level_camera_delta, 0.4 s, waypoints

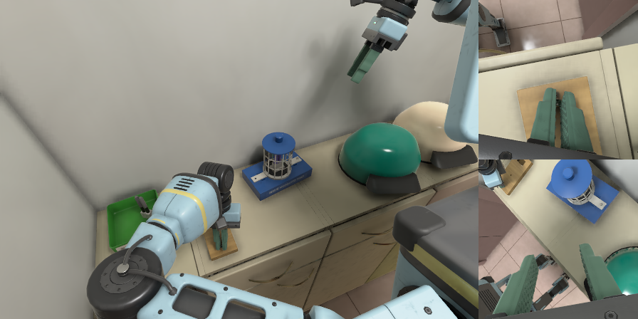R 258 301 572, -41 90 -15, 19 24 95, 46. L -88 657 332, -2 93 -37, -100 0 5, 7. Base. Camera 690, -4 71 71, 100 6 0

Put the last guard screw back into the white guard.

L504471508502492502497
